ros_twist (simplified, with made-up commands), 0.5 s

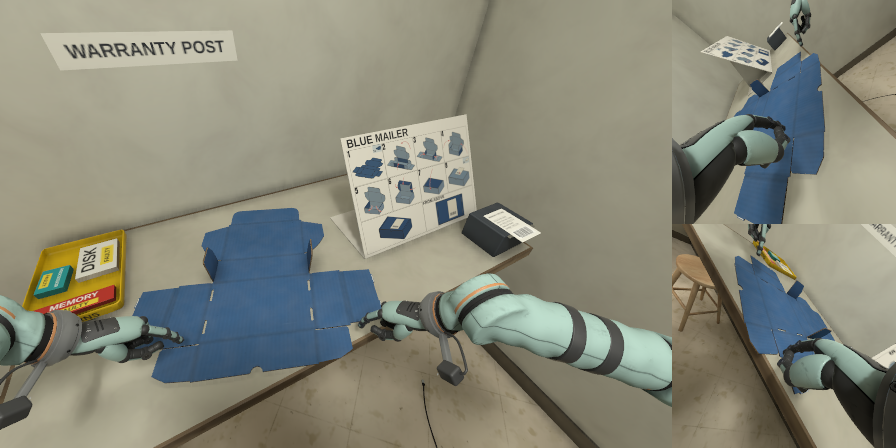R 401 -169 44, 1 5 -100, 76 65 4, 0, tips 28 65 79, 24 92 102, 4 33 54. L 426 241 60, 0 -2 -100, -59 81 -1, 0, tips 27 -66 79, 24 -92 102, 4 -34 54. Base. Head -10 30. Camera 171 -16 519, 75 -15 -64, -18 -98 3

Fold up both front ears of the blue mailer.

right_twist: {linear: {x: 0.000, y: 0.000, z: 0.000}, angular: {x: 0.00, y: 0.00, z: 0.00}}
right_gripper: {position: 0.000}
right_thumb: {thumb_x: 0.000, thumb_y: 0.000, thumb_z: 0.000}
right_index: {index_x: 0.000, index_y: 0.000, index_z: 0.000}
right_middle: {middle_x: 0.000, middle_y: 0.000, middle_z: 0.000}
left_twist: {linear: {x: -0.022, y: 0.127, z: -0.031}, angular: {x: -0.07, y: 0.00, z: 0.33}}
left_gripper: {position: 0.000}
left_thumb: {thumb_x: 0.000, thumb_y: 0.000, thumb_z: 0.000}
left_index: {index_x: 0.000, index_y: 0.000, index_z: 0.000}
left_middle: {middle_x: 0.000, middle_y: 0.000, middle_z: 0.000}
cmd_vel: {linear: {x: 0.000, y: 0.000}, angular: {z: 0.000}}
head: {pan: 0.00, tilt: 0.00}
